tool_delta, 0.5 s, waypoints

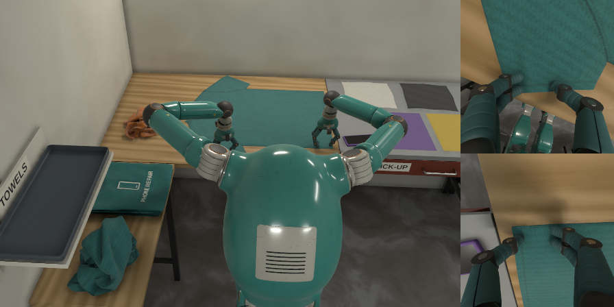R 430 1256 1619, -1 100 0, -100 -1 5, 41, tips 0 -30 146, 12 28 147, -12 29 147. L -22 1257 1540, -1 100 1, 93 1 38, 42, tips 0 30 145, 12 -29 147, -12 -29 146. Base. Camera 2074, 0 63 78, 100 0 0

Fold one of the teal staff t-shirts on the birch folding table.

R500499503500501500483t500509500i500490500m500492500 L500499504500500500484t500491500i500509500m500508500 B500500500
